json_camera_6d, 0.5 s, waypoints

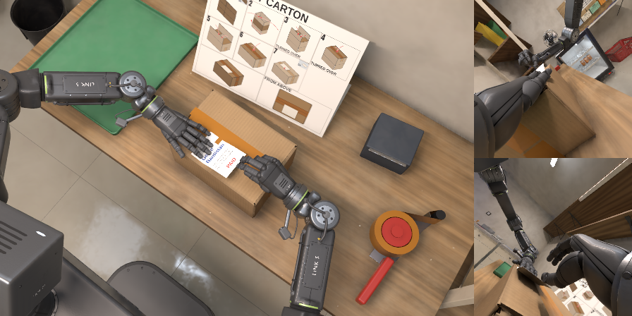R 19 24 1070, -70 -32 64, -38 -59 -71, 22, tips 13 21 105, 19 55 105, 5 55 105, -9 34 55, -18 33 50. L -134 -27 1199, 34 58 74, -73 -34 60, 26, tips 47 -87 62, 23 -121 78, 4 -131 83, -15 -124 79, -34 -104 68. Base. Camera 1182, 0 -36 -93
{"right": {"position": [0.019, 0.024, 1.070], "rotation": [-0.607, 0.742, -0.285, -0.385, -0.588, -0.711], "gripper": 0.022, "thumb": [0.013, 0.021, 0.105], "index": [0.019, 0.055, 0.105], "middle": [0.005, 0.055, 0.105], "ring": [-0.009, 0.034, 0.055], "little": [-0.018, 0.033, 0.050]}, "left": {"position": [-0.134, -0.027, 1.199], "rotation": [-0.596, 0.741, -0.309, -0.729, -0.338, 0.595], "gripper": 0.026, "thumb": [0.047, -0.087, 0.062], "index": [0.023, -0.121, 0.078], "middle": [0.004, -0.131, 0.083], "ring": [-0.015, -0.124, 0.079], "little": [-0.034, -0.104, 0.068]}, "base": [0.000, 0.000, 0.000]}

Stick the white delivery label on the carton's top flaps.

{"right": {"position": [0.109, 0.066, 1.011], "rotation": [-0.736, 0.631, -0.243, -0.328, -0.647, -0.688], "gripper": 0.050, "thumb": [0.012, 0.008, 0.105], "index": [0.019, 0.071, 0.105], "middle": [0.005, 0.071, 0.105], "ring": [-0.009, 0.034, 0.054], "little": [-0.018, 0.033, 0.048]}, "left": {"position": [-0.134, -0.024, 1.206], "rotation": [-0.597, 0.741, -0.308, -0.737, -0.354, 0.576], "gripper": 0.012, "thumb": [0.047, -0.087, 0.063], "index": [0.022, -0.117, 0.084], "middle": [0.004, -0.121, 0.094], "ring": [-0.016, -0.116, 0.088], "little": [-0.033, -0.103, 0.071]}, "base": [0.000, 0.000, 0.000]}
